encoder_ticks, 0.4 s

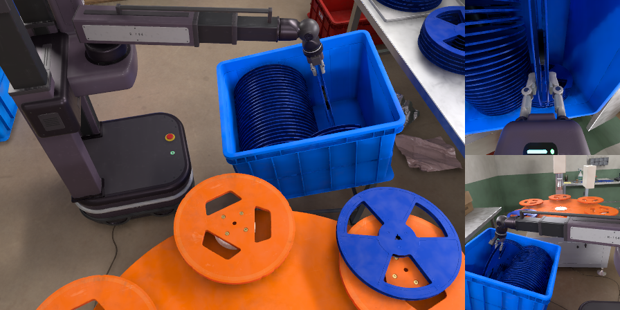R joints 15 107 116 3 -70 83, 793 -196 788, 34 -5 -94, 93 -14 34, 17. Torso joints 472. Camera 242 -1259 1809, 12 59 -80, 98 -21 -1
2223,107,116,2079,1247,2987,17,472

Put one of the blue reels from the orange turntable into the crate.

2224,106,115,2080,1249,2986,0,424
